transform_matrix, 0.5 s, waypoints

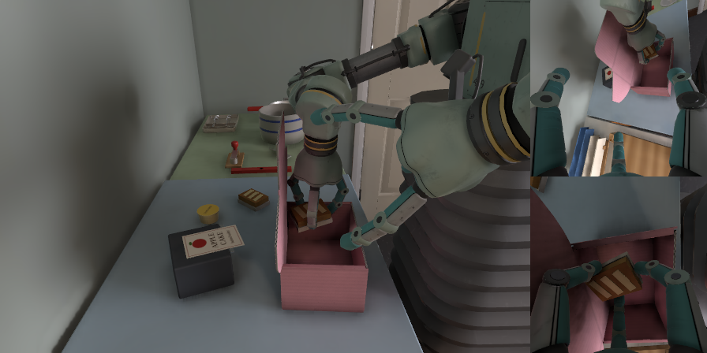R 395 -21 113, 3 -15 -99, -72 68 -13, 54, tips 0 -36 147, 29 17 146, -31 19 147. L 367 232 321, 48 -67 -56, -86 -50 -14, 142, tips 0 82 147, 71 -41 147, -71 -41 147. Base. Camera 466 610 509, 4 -90 -44, -100 -2 -5
right matrix: -0.690 -0.723 0.034 0.395 -0.718 0.678 -0.154 -0.021 0.088 -0.131 -0.987 0.113; gripper: 0.054; thumb: 0.000 -0.036 0.147; index: 0.029 0.017 0.146; middle: -0.031 0.019 0.147
left matrix: 0.179 -0.856 0.484 0.367 -0.547 -0.496 -0.674 0.232 0.817 -0.144 -0.558 0.321; gripper: 0.142; thumb: 0.000 0.082 0.147; index: 0.071 -0.041 0.147; middle: -0.071 -0.041 0.147
base: 0.000 0.000 0.000

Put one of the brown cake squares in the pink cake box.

right matrix: -0.689 -0.723 0.044 0.394 -0.720 0.677 -0.156 -0.022 0.083 -0.139 -0.987 0.025; gripper: 0.040; thumb: 0.000 -0.030 0.145; index: 0.023 0.013 0.144; middle: -0.024 0.014 0.145
left matrix: 0.178 -0.856 0.485 0.367 -0.548 -0.495 -0.674 0.232 0.817 -0.146 -0.558 0.321
